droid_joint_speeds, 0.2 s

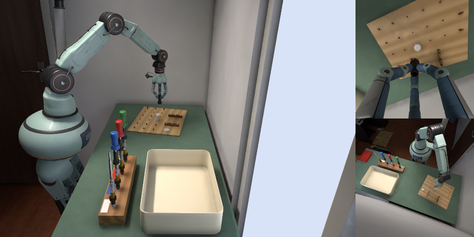R joints -37 40 85 -3 51 8, 460 344 192, 0 0 -100, 86 50 1, 12, tips 0 -13 146, 11 7 146, -14 8 146. Torso joints 319. Base. Camera 525 -1290 776, 3 91 -41, 100 -2 3

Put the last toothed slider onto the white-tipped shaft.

[0.30, -0.46, 0.51, 0.02, -0.06, -0.31, 1.00, 0.000, 0.000, 0.000, 0.000, 0.000, 0.000, 0.000, 0.000, 0.000, 0.000, 0.000, 0.000, 0.00]
